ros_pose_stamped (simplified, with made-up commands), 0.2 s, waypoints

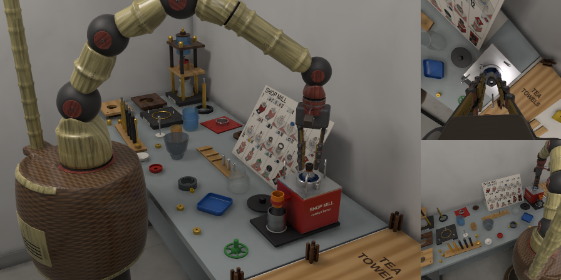R 452 -536 211, -1 0 -100, 44 -90 0, 29. Camera -686 -1222 907, 65 62 -43, 69 -73 -2
pose: {position: {x: 0.4519, y: -0.5358, z: 0.2112}, orientation: {x: -0.974, y: -0.226, z: 0.003, w: 0.000}}
gripper: {position: 0.0287}

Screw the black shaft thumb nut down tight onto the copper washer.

pose: {position: {x: 0.4519, y: -0.5361, z: 0.2112}, orientation: {x: -0.888, y: -0.459, z: -0.001, w: 0.000}}
